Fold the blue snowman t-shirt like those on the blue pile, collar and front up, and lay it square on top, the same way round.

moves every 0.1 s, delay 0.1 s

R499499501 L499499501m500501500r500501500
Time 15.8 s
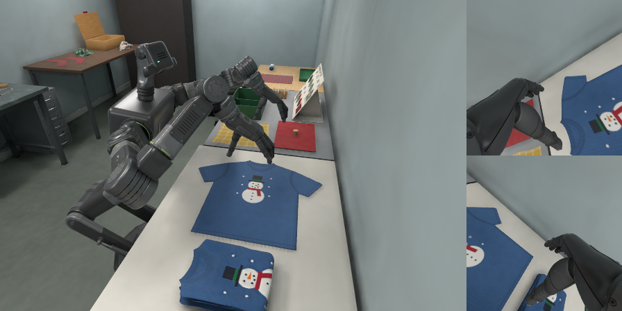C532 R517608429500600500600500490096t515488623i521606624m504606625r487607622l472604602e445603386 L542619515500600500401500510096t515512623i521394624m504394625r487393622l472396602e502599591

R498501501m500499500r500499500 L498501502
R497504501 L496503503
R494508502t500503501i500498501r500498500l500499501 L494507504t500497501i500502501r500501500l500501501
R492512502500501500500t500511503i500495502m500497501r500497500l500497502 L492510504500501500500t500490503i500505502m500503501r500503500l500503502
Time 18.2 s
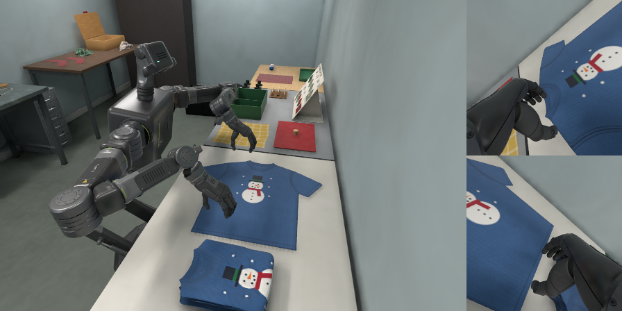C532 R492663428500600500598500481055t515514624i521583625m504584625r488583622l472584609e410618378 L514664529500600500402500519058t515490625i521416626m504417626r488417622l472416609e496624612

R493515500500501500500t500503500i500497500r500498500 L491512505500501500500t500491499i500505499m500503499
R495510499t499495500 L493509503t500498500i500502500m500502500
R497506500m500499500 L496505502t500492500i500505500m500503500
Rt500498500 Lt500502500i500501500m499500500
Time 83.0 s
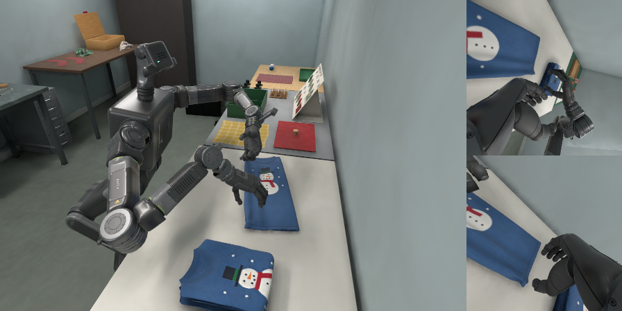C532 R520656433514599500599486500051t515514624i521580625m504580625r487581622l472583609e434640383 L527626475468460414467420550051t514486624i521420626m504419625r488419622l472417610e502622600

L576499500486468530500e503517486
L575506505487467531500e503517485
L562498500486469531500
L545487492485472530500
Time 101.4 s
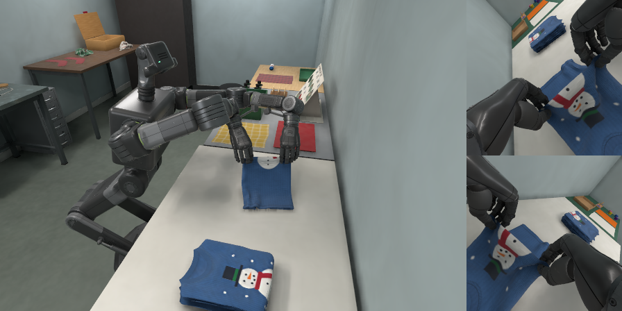C532 R520652495520598500528495404000t516543622i519559626m504557625r487552621l472554610e486580449 L557653496500600500518500598002t517459623i524441626m503442625r487447622l473446610e507615570

R498477506e493486505 L497476506
R498476506e490482506 L497476506
R497476505e488480507 L497477505
R497476505e490484505 L497476504
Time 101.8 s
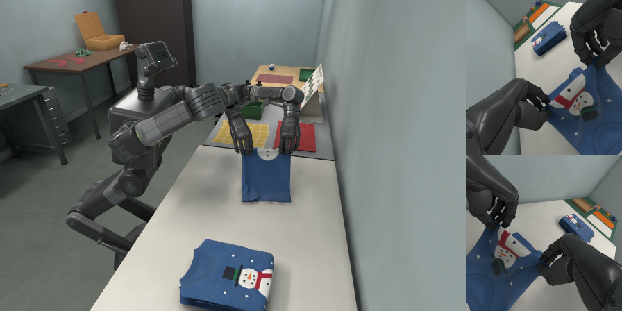C532 R520643498520598500528495404000t516543622i519559626m504557625r487552621l472554610e481573452 L556643498500600500518500598002t517459623i525441626m503442625r487447622l473447610e507610571

R496477504e492488502 L496476504
R496477503e491488502 L496476503
R496477502e487483503 L495477502
R495476501500499500500e485482503 L494477502500499500500
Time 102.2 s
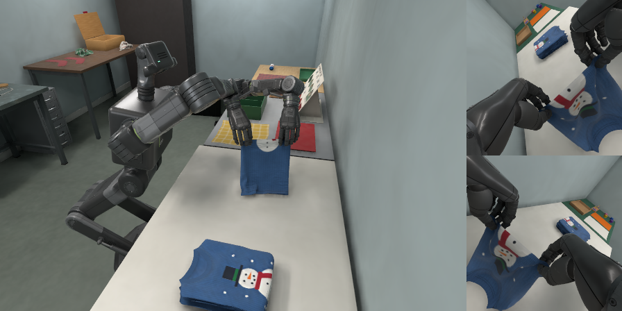C532 R519634499520598500528495404000t516543622i519559626m504557625r487552621l472554610e477567453 L555634500500600500518500598002t517459623i525441626m503442625r487447622l473447610e506605571

R493476500e487485499 L493476502500498500500
R492477499500498500500e490489496 L492477502
R492477498500497500500 L492476502500497500500
R492478497500496500500 L491478503500496500500
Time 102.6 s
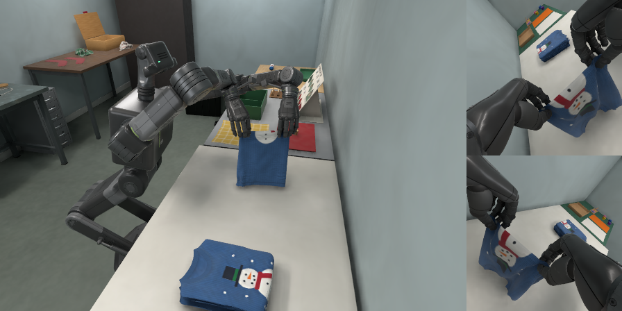C532 R516624499520598501530495405000t516543622i519559626m504557625r487552621l472554610e472561452 L552624501500600500515500599002t517459623i525441626m503442625r487447622l473447610e505600572

R491479497500495500500 L491479503500495500500
R491479496500494500500 L490480503500494500500
R490480494500492500500 L490480503500492500500
R491482491500491500500 L489482504500491500500
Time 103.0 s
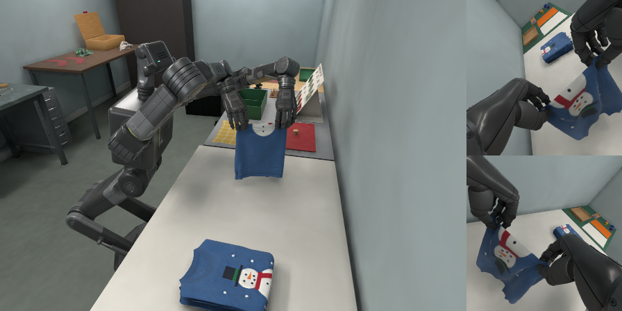C532 R513616498519598503538495408000t516543622i519559626m504557625r487552621l472554610e468558447 L549616502500600500506500600002t517459623i525441626m503442625r487447622l473447610e504597577

R491485490500490500500 L489485503500490500500e495490516
R493488490500490500500 L490487503500490500500
R493490491500490500500 L491489503500490500500
R495492492500492500500 L492491502500492500500
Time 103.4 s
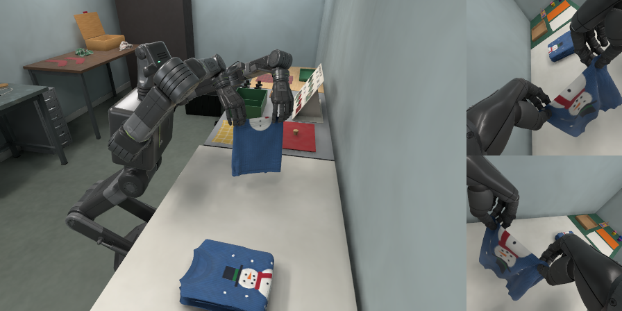C532 R511611494519598505549495413000t517543622i519559626m504557625r487552621l472554610e464558439 L545612503500600500494500600002t517459623i525441626m503442625r487447622l473447610e502593583

R496494493500494500500 L494494502500494500500
R497495496500496500500 L496496501500496500500
hold
hold
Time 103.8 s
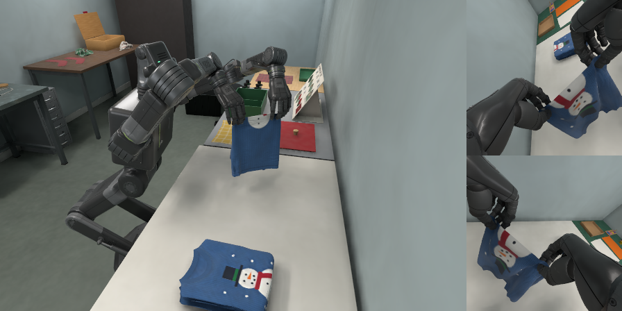C532 R509609492518598506556495417000t517543622i519559626m504557625r487552621l472554610e463558436 L544610504500600500486500599002t517459623i525442626m503442625r487447622l473447610e501592585

hold
hold
hold
hold
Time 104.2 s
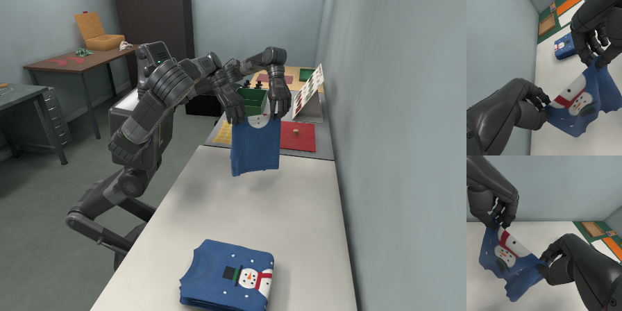C532 R510609492518598506556495417000t517543622i519559626m504557625r487552621l472554610e463558436 L544610504500600500486500599002t517459623i525442626m503442625r487447622l473447610e501592585

hold
hold
hold
hold
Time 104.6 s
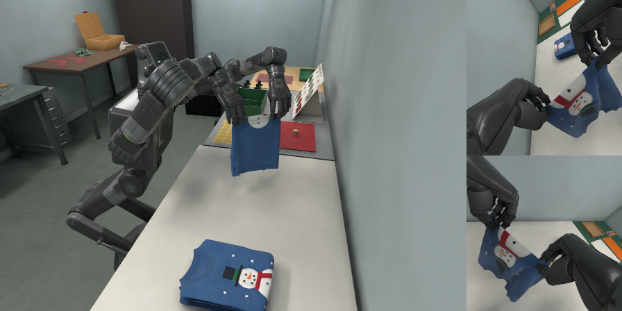C532 R510609492518598506556495417000t517543622i519559626m504557625r487552621l472554610e463558436 L544610504500600500486500599002t517459623i525442626m503442625r487447622l473447610e501592585

hold
hold
hold
hold
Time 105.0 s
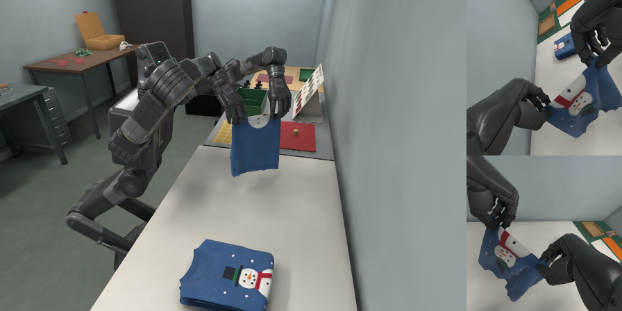C532 R510609492518598506556495417000t517543622i519559626m504557625r487552621l472554610e463558436 L544610504500600500486500599002t517459623i525442626m503442625r487447622l473447610e501592585

hold
R497498498500498500500 L496497499500498500500
R496497495500496500500 L494495499500497499500
R494496492500495499500 L492495499500495499500m501510496
R494496490501493499500 L491496499500493500500
R493496488501491500500e490502479 L489496498500491500500
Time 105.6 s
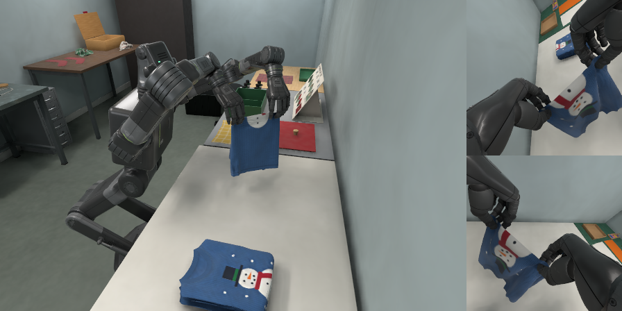C532 R508609490519598508561495421000t517543622i519559626m504557625r487552621l472554610e461559431 L541609503500600500480500598002t516459623i525442626m503442625r487447622l473447610e500591587

R492495486500490501500 L487495498500490500500
R491494485500489500500 L485494497500489500500t503471485m501511495
R491495484500488500500 L484495498500488500500
R491495484500488500500 L483495497500488500500
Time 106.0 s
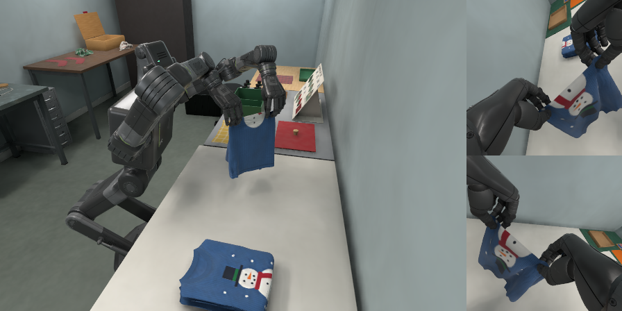C532 R505607485517598510571495430000t517543622i519559626m504557625r487552621l472554610e456561420 L537607502500600500467500594002t516459623i525442626m503442626r487447622l473447610e498587590

R491496484500489500500 L483495497500488500500r500502499
R491496485500489500500 L483495497500489500500
R492496485500489500500 L483495496500489500500e492487504
R492496485500489500500 L482496496500489500500e491484502
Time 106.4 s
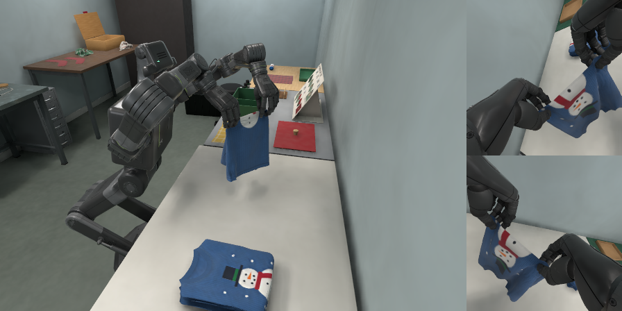C532 R502606478515598513581495442000t518543622i519559626m504557625r487552621l472554610e452566410 L530606501500600500452500588002t515459623i525442626m503442626r487448622l473447610e496583592

R492496485500489500500 L482496496500489500500e492486501
R492496485500489500500 L482496495500489500500e493488500
R492496485500488500500 L482497495500489500500
R492497486500488500500 L482497495500489500500
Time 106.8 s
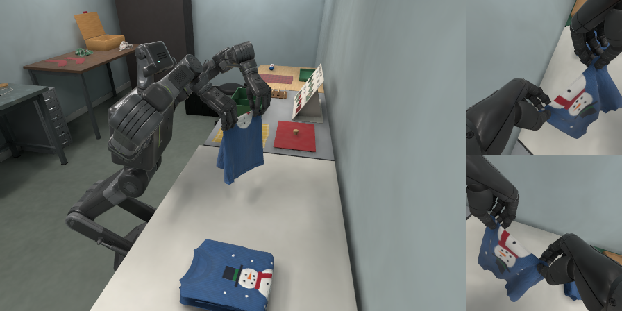C532 R500605472513598515589495455000t518543622i519559626m504557625r487552621l472554610e446572400 L524605499500600500439500579002t515459623i525442626m503442626r487448622l473447610e493577592

R492497486500489500500l501499500 L481496495500489499500
R492497486499490500500m500491496 L481496495500489500500
R492497487500489500500 L481497495500489500500
R492497487500489500500 L481497494500489500500
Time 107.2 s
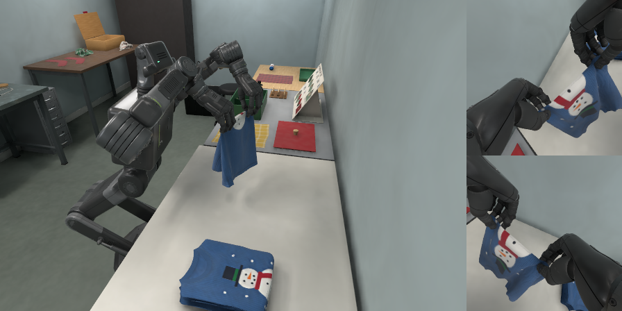C532 R497604466511598517595495470000t518543622i519559626m504556625r487552621l473553610e441579393 L517604496500600500428500569002t515459623i525442626m503442626r487448622l473447610e490572590

R492497487500490500500 L480497494500490500500
R491497488500490500500 L480498494500490500500e490484491
R491498489500491500500 L480498494500490500500
R490499489500491500500 L479499494500491500500
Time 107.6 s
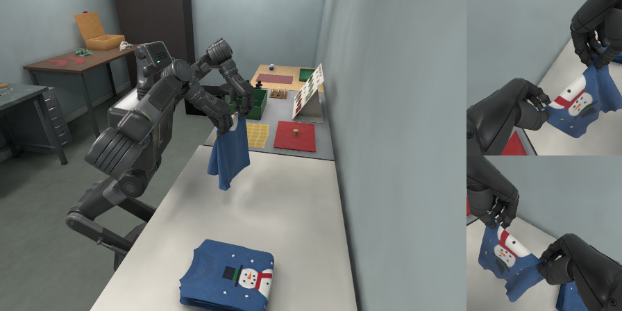C532 R493603460508598519599495485000t518544622i519559626m503556625r487552621l473553610e435586387 L508603493500600500417500556002t514459623i525442626m503442626r487448622l473447610e486566586

R489499489500491500500 L479499494500492500500
R489499490500492500500r500499500 L479499494500492500500
R489498491499493500500 L480499494500492500500
R490499493499494500500 L482499496500494500500l500501500
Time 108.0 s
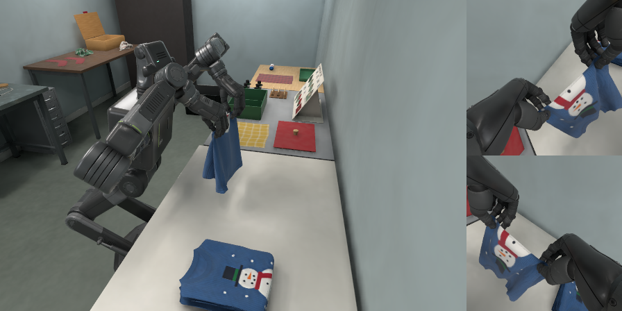C532 R490603456506598519600495495000t518544622i519559626m503556625r487551621l473553610e430592384 L501603490500600500412500548002t514459623i525443626m503442626r487448622l473447610e483561581

R491499494500495500500 L485499497500495500500
R493499496500496500500 L488499498500496500500
R494499498500497500500 L492499498
R497499499 L495499499500499500500
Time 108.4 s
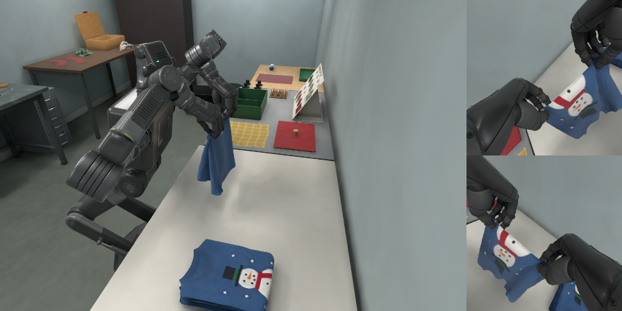C532 R487603453505598519600495502000t519544622i519559626m503556625r487551621l473553610e427595382 L496603488500600501409500542002t514459623i525443626m503442626r487448622l472447610e481559578

hold
hold
hold
hold
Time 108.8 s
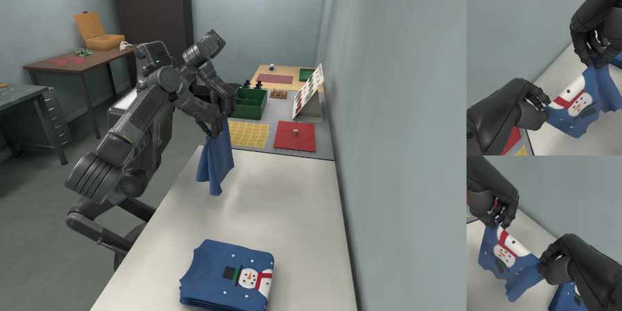C532 R486603453504598520600495503000t519544622i519559626m503556625r487551621l473553610e426596382 L495603488500600501409500541002t514459623i525443626m503442626r487448622l472448610e480558577

hold
R499498502
hold
hold
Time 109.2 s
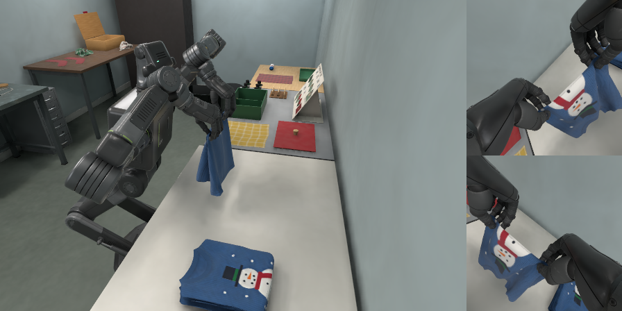C532 R486603453504598520600495503000t519544622i519559626m503556625r487551621l473553610e427595382 L495603488500600501409500541002t514459623i525443626m503442626r487448622l472448610e480558577

hold
R499499501
hold
hold
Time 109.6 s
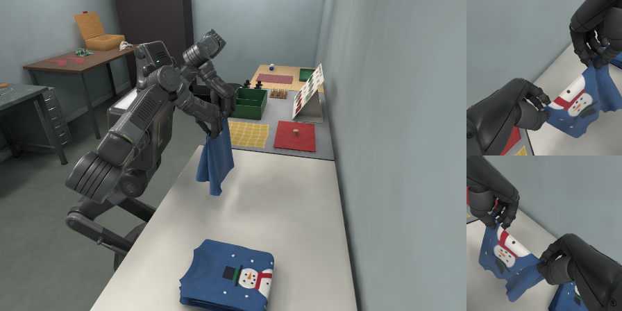C532 R486603453504598520600495503000t519544622i519559626m503556625r487551621l473553610e427595382 L495603488500600501409500541002t514459623i525443626m503442626r487448622l472448610e480558577

hold
hold
hold
hold
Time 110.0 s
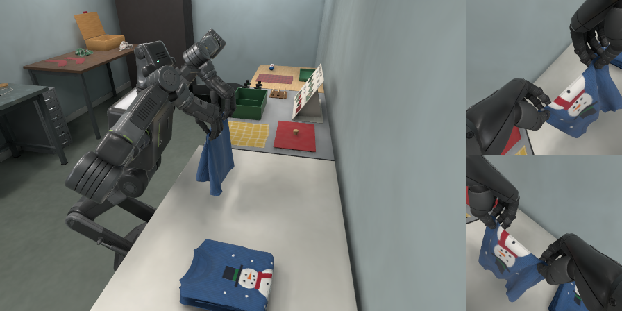C532 R486603453504598520600495503000t519544622i519559626m503556625r487551621l473553610e427595382 L495603488500600501409500541002t514459623i525443626m503442626r487448622l472448610e480558577

hold
B500499500
B499494500
R499499501 B498486500
B498477500
